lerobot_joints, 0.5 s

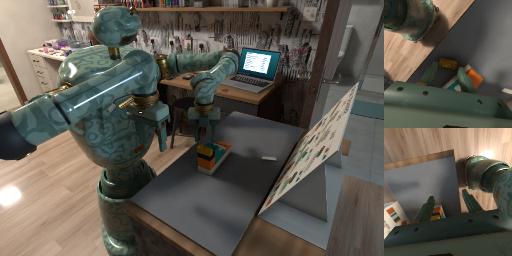R joints 121 42 -81 116 -115 127 120, 437 -161 180, 0 0 -100, -100 -5 0, 66. L joints 112 30 -95 115 129 -104 58, 447 86 59, -1 0 -100, 86 51 -1, 50. Torso joints 208. Base. Camera 856 -522 544, -52 68 -51, 81 59 -5
{"right_j1.pos": 120.8, "right_j2.pos": 41.8, "right_j3.pos": -81.4, "right_j4.pos": 116.3, "right_j5.pos": -115.4, "right_j6.pos": 127.4, "right_j7.pos": 119.5, "right_grip.pos": 60, "left_j1.pos": 112.3, "left_j2.pos": 29.6, "left_j3.pos": -94.7, "left_j4.pos": 114.6, "left_j5.pos": 129.2, "left_j6.pos": -104.4, "left_j7.pos": 57.7, "left_grip.pos": 46, "t1.pos": 208.0, "forward.pos": 0.0, "left.pos": 0.0, "turn_left.pos": 0.0}

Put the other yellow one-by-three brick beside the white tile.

{"right_j1.pos": 120.7, "right_j2.pos": 41.8, "right_j3.pos": -81.4, "right_j4.pos": 116.3, "right_j5.pos": -115.4, "right_j6.pos": 127.4, "right_j7.pos": 119.5, "right_grip.pos": 60, "left_j1.pos": 108.6, "left_j2.pos": 29.1, "left_j3.pos": -96.1, "left_j4.pos": 114.4, "left_j5.pos": 124.3, "left_j6.pos": -102.7, "left_j7.pos": 57.3, "left_grip.pos": 46, "t1.pos": 208.0, "forward.pos": 0.2, "left.pos": -0.2, "turn_left.pos": 0.0}
